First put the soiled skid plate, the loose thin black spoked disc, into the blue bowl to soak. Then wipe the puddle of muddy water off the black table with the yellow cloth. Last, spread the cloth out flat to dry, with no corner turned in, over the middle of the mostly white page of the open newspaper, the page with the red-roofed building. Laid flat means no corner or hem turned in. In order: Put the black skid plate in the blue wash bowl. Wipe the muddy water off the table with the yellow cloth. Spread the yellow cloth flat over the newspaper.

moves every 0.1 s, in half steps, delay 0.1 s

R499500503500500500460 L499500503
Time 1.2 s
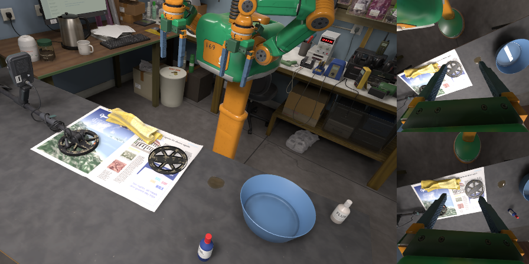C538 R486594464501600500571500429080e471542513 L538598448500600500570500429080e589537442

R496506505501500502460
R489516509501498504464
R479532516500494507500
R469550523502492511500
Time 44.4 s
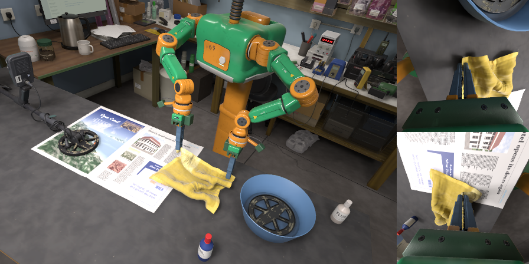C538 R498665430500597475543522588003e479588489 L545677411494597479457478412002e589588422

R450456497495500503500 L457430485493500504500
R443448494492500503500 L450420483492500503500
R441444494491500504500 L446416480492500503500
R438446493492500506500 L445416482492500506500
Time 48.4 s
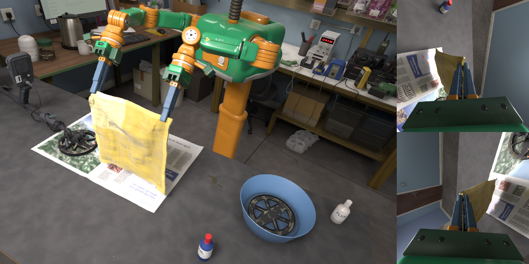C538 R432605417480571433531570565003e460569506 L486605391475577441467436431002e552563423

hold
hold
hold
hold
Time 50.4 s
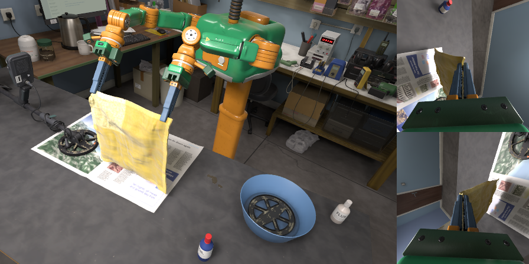C538 R432605417480571433531570565003e460569506 L486605391475577441467436431002e552563423

hold
hold
hold
R513502498 L512504497
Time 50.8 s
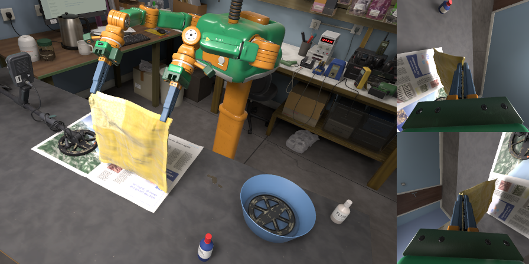C538 R432605417480571433531570565003e460569506 L486605391475577441467436431002e552563423

R526506492 L526508492
R547512483 L544512483
R563516475 L560516475e552504487
R576520466 L576522466e566510487
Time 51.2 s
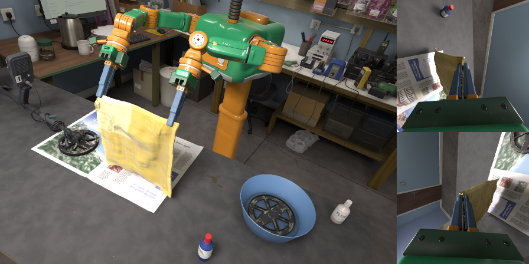C538 R437607415480571433532570565003e461569505 L491607389475576440467435431002e557564421

R588524463500500500500 L585526462
R591526464e538500456 L588528463502500499500
R589528467500500500500 L587530469
R583534484503500498500 L582536486502498496500
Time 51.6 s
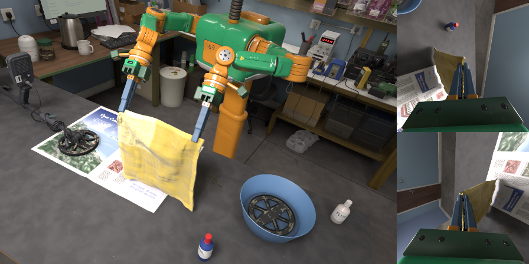C538 R455612406479572433532569565003e467569498 L508612381474576441467435431002e575568419

R577542504508500494500 L575542505506498494500
R569552528514498493500 L568550527510498493500
R564560546518498491500 L561558546513500494500
R556564559521500488500 L556564559516500492500
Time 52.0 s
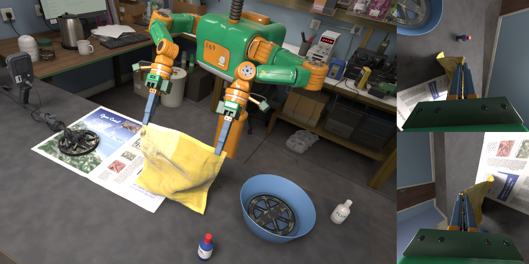C538 R474623406482577439534563570003e472570493 L527623381477580445466440428002e589574421

R553568568526500488500e499510498 L554568567519500489500
R550570572527500487500e497510502 L549570571523500487500
R547570574527500487500e496518501 L547570574526500488500
R544572577527500487500e494524502 L545570576527498487500
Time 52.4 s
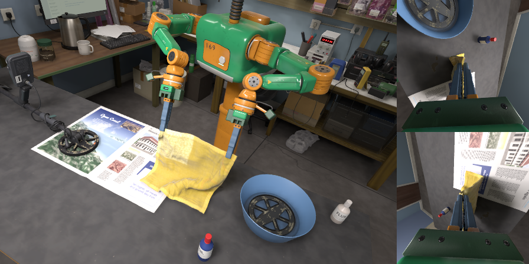C538 R486637420489588453539547579003e471572494 L538638395482588456462453420002e598578425

R541572576527500487500e497524499 L544570577527500487500
R540572574526498488500e497530499 L538572576526500488500
R535570571522498490500e496532501 L530574571521500488500
R528564561516500492500 L518574563516500492500
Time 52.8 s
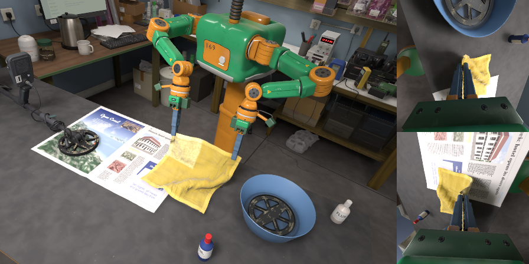C538 R495653435497595469541529586003e470577494 L547653411490596473459471414002e601581427

R519556547511500495500 L503570551511500495500
R510544529507500496500 L483560533
R504532509503500498500 L464548512e435512471
R497520492 L448534491
